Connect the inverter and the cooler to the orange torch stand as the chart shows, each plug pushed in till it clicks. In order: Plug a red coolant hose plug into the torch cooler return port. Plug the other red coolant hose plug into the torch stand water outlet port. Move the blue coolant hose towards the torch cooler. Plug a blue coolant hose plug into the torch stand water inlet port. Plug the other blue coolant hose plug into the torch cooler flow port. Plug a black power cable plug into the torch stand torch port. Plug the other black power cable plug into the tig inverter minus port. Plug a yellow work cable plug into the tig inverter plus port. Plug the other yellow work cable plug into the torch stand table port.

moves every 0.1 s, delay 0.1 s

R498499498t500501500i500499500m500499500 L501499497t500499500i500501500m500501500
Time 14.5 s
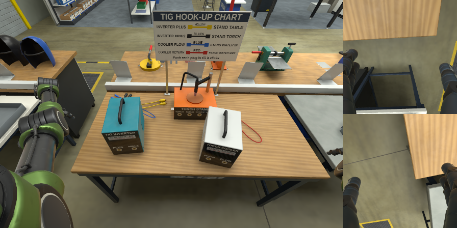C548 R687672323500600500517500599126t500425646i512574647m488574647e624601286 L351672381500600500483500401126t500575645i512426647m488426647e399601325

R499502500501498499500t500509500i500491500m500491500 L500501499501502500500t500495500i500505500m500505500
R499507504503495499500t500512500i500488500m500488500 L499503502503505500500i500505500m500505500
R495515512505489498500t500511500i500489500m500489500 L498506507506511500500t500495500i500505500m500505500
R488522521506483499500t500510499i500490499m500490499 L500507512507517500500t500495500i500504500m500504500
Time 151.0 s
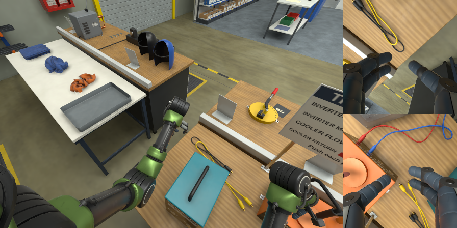C548 R603670278506596472400504492028t500477645i512522646m488523647e552662226 L511679379537592514409534522027t500523646i512479646m488478647e468648295

R501533548519524502500 L494495498501502500500
R500536555521527502500 L493494498
R499537559522529503500 L493494498501502499500
R498537560521530503500 L492494498501502499500
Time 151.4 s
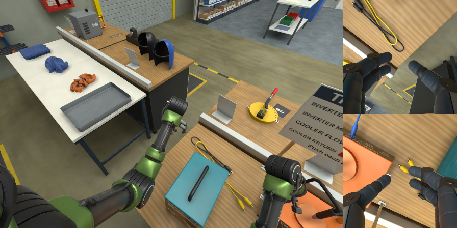C548 R603682297498600494403499523028t500477645i512522646m488523647e555662233 L509677379538592514409534524027t500523646i512479646m488478647e467649294

R497535559521531503500 L492494498
R496534558520532503500 L493494498501502500500
R494532557519532503500 L493494498
R493530555518532503500 L493494497501502500500
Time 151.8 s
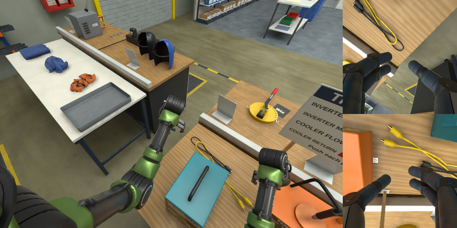C548 R602694318497598518418487556028t500477645i512522646m488523647e558662241 L506675379538591514410534526027t500523646i512479646m488478647e466649293

R491528553516532503500 L493494498
R490527550515533503500 L494494498501501499500
R488526545513534503500 L494495498501501499500
R486525539512534502500 L494495498
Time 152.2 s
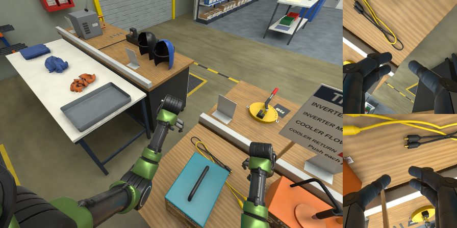C548 R600703334503594533441475577028t500477645i512522646m488523647e560661247 L505673378539591514410534528027t500523646i512479646m488478647e465650293

R484523533511534501500 L493495498501501500500
R483522528509534501500 L494495498501501500500
R482522521507535501500 L494495498501502500500
R481521517506536500500 L495495499
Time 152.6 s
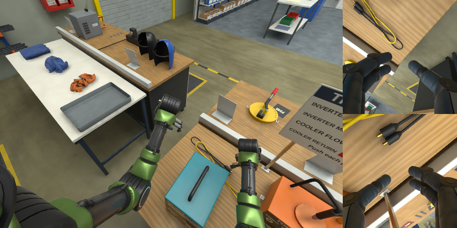C548 R594712347519590540481463591028t500477645i512522646m488523647e560659257 L503672378540591515411534530027t500523646i512479646m488478647e464650292

R480521512504536500500 L495496500
R480519508503536499500 L495496500501501499500
R481517504501537500500 L495496499
R483516502499537500500 L495496499
